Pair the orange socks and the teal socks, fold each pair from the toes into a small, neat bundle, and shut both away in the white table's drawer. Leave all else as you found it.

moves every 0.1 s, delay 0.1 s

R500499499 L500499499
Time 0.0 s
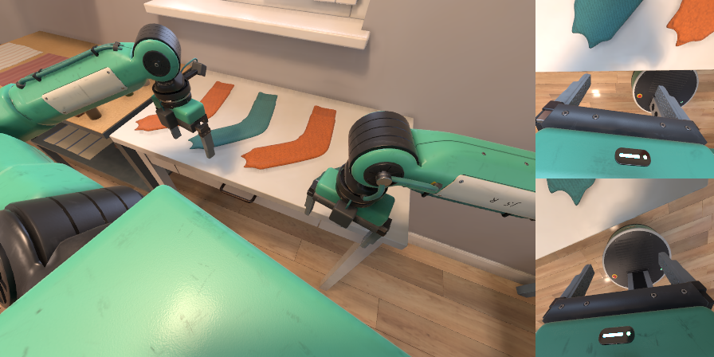C552 R536600297500600500581500441110e624557271 L455594350500600500581500442110e369565325 E535553

R500497499 L500497499
R500492499e500493500 L500492498e500491500
R500485499e500486500 L500485498e500484500
R500479498e500481500 L500479498e501480501
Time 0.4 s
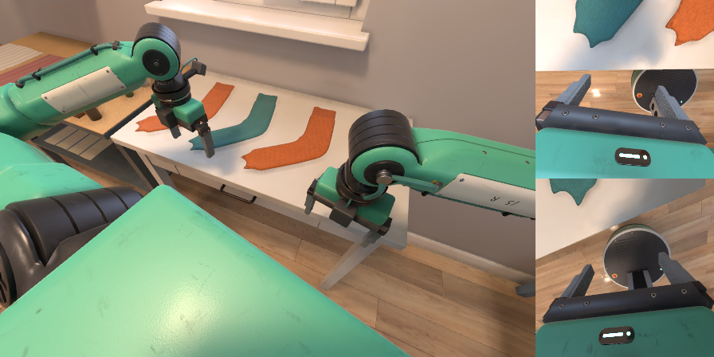C552 R536599297500600500581500441110e624557271 L455594350500600500581500442110e369565325 E535553

R501475498e500478500 L500473499e501478502
R501475499e500477500 L501473499e501477502
R500477499e500479500 L501477499e501478501
R500477499e500479500 L500478499e501478501
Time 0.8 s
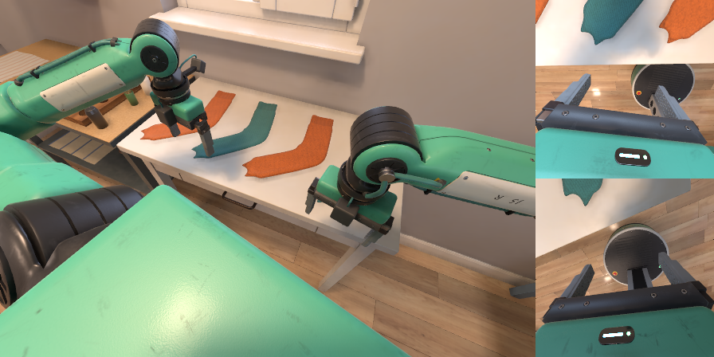C552 R536598297500600500581500441110e624557271 L455592350500600500581500442110e370565326 E535553

R500480499e500481500 L500480499e500479500
R500481498e500481500 L500480499e500479500
R500478498e500479500 L500477499e501478501
R500478499e500479500 L500477498e501477501
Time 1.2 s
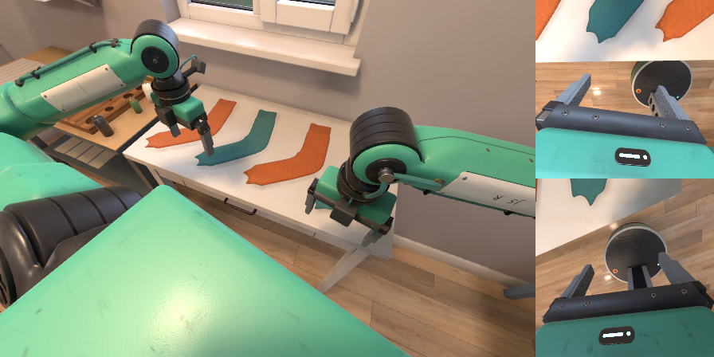C552 R536598297500600500581500441110e624557271 L455593350500600500581500442110e369566326 E535553

R500480499e500481500 L500480498e500479500
R500481499e500482500 L501481499e500480500
R500485498e500483500 L501484499e500480499
R500491498 L500491498e500487499
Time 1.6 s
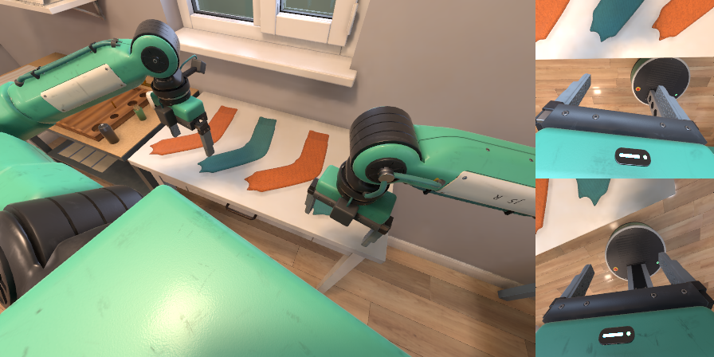C552 R536599297500600500581500441110e624557271 L455593350500600500581500442110e370565326 E535553

L500497498e500495500
R501499499
hold
hold
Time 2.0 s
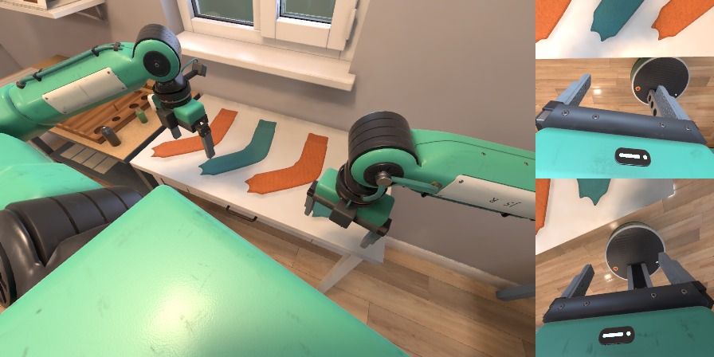C552 R536600297500600500581500441110e624557271 L455594350500600500581500442110e369564325 E535553

hold
B500503501
B502510504
B504521508
B505533512
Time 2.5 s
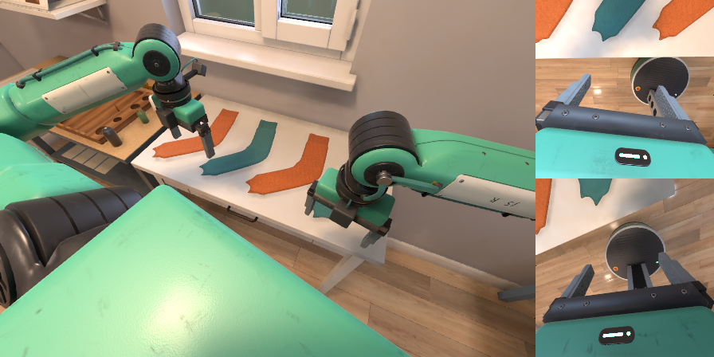C552 R536600297500600500581500441110e623557272 L455594351500600500581500442110e368565326 E535553

B506543516
B507550519
B508557521
B509561523
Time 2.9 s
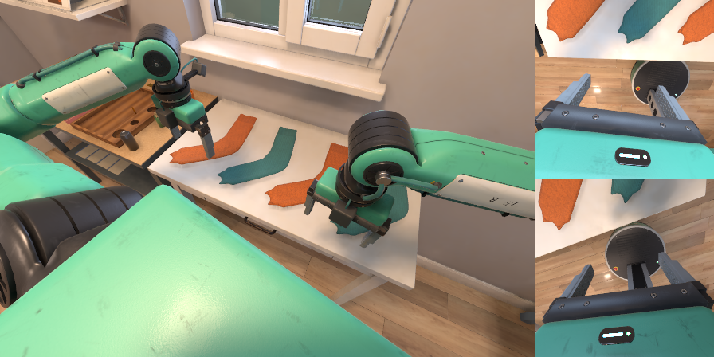C552 R536600297500600500581500441110e624557271 L455594350500600500581500442110e369565325 E535553

B509563524
B509562523
B509561523
B508556521
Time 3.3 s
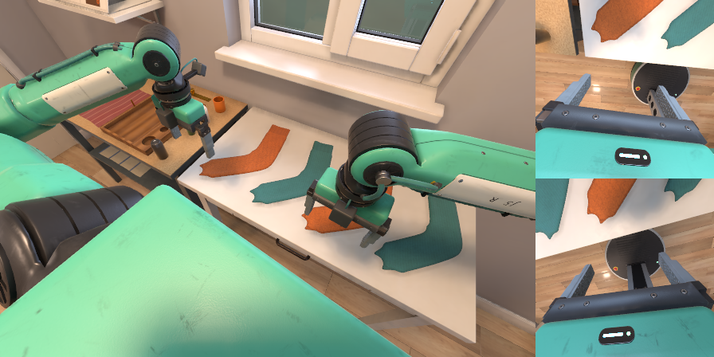C552 R536600297500600500581500441110e624556270 L455594350500600500581500442110e369565325 E535553

B507550519
B506542516
B505531512
B503521508
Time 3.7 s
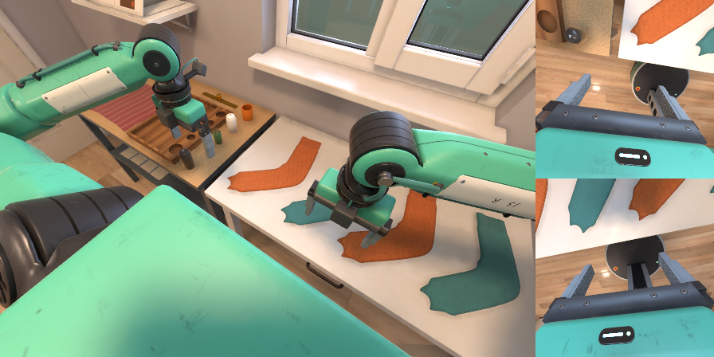C552 R537600296500600500581500441110e625556270 L456594350500600500581500442110e370564325 E535553

B501509503
hold
hold
hold
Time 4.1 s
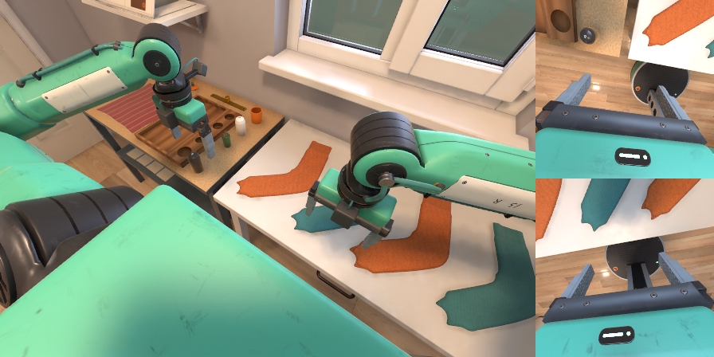C552 R537600296500600500581500441110e625557270 L456594350500600500581500442110e370564325 E535553

hold
hold
hold
hold
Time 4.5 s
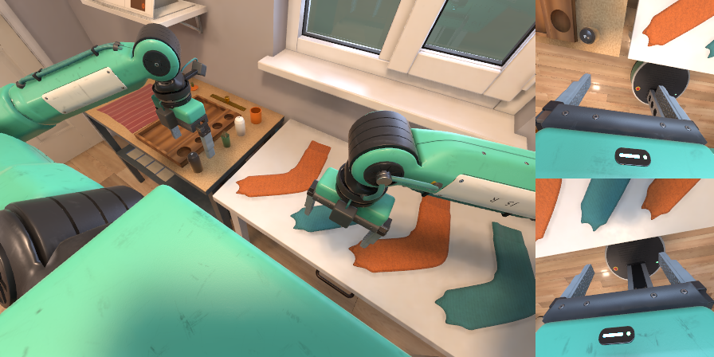C552 R536600297500600500581500441110e624556270 L455594350500600500581500442110e369564325 E535553

hold
hold
E499500
E486500
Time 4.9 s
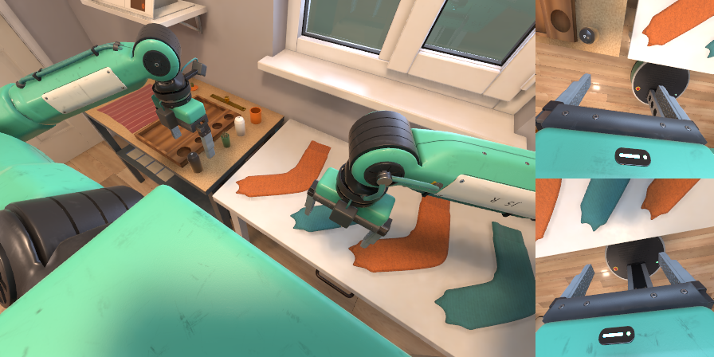C552 R536600297500600500581500441110e624557271 L455594350500600500581500442110e369564325 E535553

E459500
E427501
E402501
E394501
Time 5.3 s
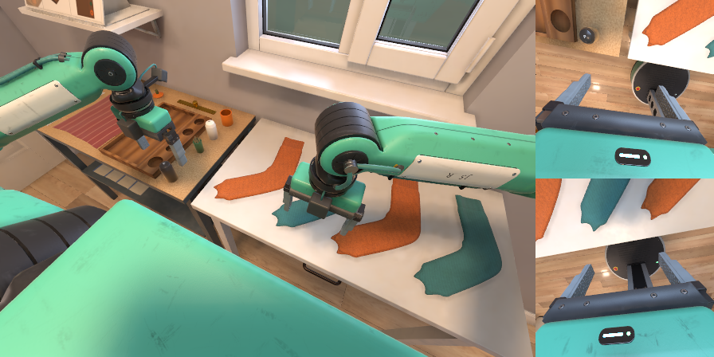C552 R523600303500600500591500459110e614556294 L433594339500600500591500459110e353564297 E523553

E406501
E435501
hold
hold
